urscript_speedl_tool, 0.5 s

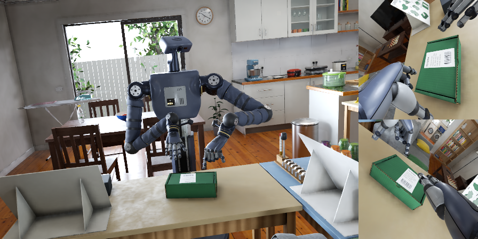R -54 528 1492, 1 99 -11, 0 -11 -99, 30, tips 56 104 74, 27 144 97, 5 153 102, -17 142 101, -39 123 85. L 117 519 1327, 0 100 0, 85 0 52, 71, tips 15 12 123, 15 -105 124, 6 -43 74, -10 -40 66, -21 -39 60. Base. Camera 659, -2 21 98, 100 9 0

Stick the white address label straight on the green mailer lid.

speedl(in_tool([-0.031, 0.023, -0.044, 0.00, 0.00, 0.00]), a=5) # right
rq_move(176) # right
set_thumb([0.000, 0.000, 0.000]) # right
set_index([0.000, 0.000, 0.000]) # right
set_middle([0.000, 0.000, 0.000]) # right
set_ring([0.000, 0.000, 0.000]) # right
set_little([0.000, 0.000, 0.000]) # right
speedl(in_tool([-0.019, 0.037, -0.051, 0.00, 0.00, 0.00]), a=5) # left
rq_move(66) # left
set_thumb([0.000, 0.000, 0.000]) # left
set_index([0.000, 0.000, 0.000]) # left
set_middle([0.000, 0.000, 0.000]) # left
set_ring([0.000, 0.000, 0.000]) # left
set_little([0.000, 0.000, 0.000]) # left
set_base([0.000, 0.000, 0.000])
